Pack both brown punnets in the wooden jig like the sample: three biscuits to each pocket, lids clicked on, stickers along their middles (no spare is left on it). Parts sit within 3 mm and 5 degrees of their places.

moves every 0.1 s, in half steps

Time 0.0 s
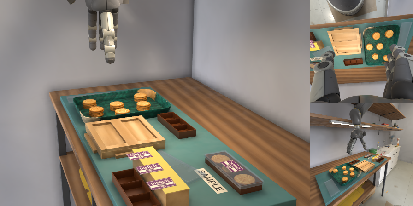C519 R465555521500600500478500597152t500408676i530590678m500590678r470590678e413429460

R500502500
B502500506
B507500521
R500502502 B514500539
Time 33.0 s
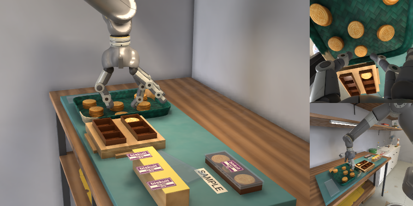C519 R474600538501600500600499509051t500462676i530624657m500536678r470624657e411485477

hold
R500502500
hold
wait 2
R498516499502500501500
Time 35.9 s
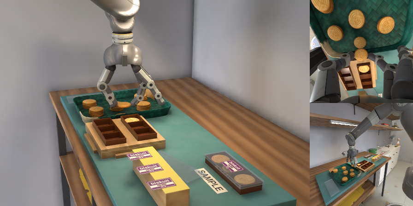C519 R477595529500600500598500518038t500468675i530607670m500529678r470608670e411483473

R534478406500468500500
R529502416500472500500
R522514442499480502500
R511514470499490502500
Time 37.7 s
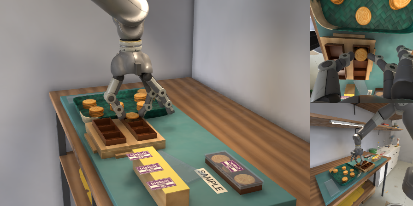C519 R483599513500600500593500537037t500468675i530605671m500528678r470605671e413481465

Rt500499500m500500501
Rt500498500m500502500
Rt500497500m500503500
Rt500496500m500504499
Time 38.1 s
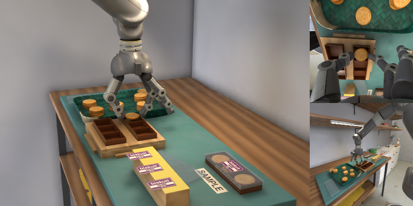C519 R483599513500600500593500537042t500466675i530605671m500531678r470605671e413481465

Rt500495500i500505497m500505500r500506497
Rt500497500i500512492m500504500r500512492
Rt500498500i500514490m500503500r500514490
Ri500512491r500512491
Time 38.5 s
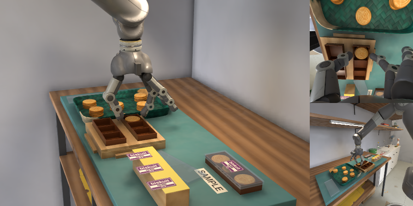C519 R483599513500600500593500537050t500462675i530617663m500536678r470617663e413481465

Ri500508493r500508494
R500494504i500505496r500505496
R503480512
R508476536i500502499
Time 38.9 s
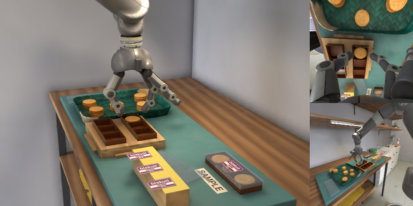C519 R484595515500600500593500537051t500462675i530624657m500536678r470624658e412480465

R512484571r500501499
R517496600
R522506613500502500500
R522512613
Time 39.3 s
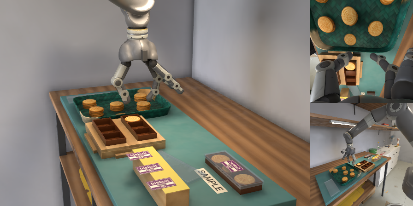C519 R487594537500600499593500536051t500462675i530625657m500536678r470625657e418488475

R521518610
R516522591502500501500
R511526560
R507520529
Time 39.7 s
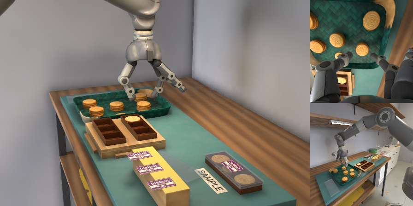C519 R490599555499600499593501536051t500462675i530625657m500536678r470625657e424500487

R501510512
hold
hold
hold
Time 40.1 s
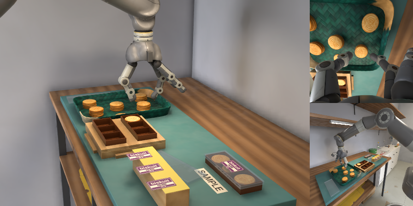C519 R490599555499600500593501536051t500462675i530625657m500536678r470625657e424501488

hold
R501516498
R501530498501502498500
R501534498
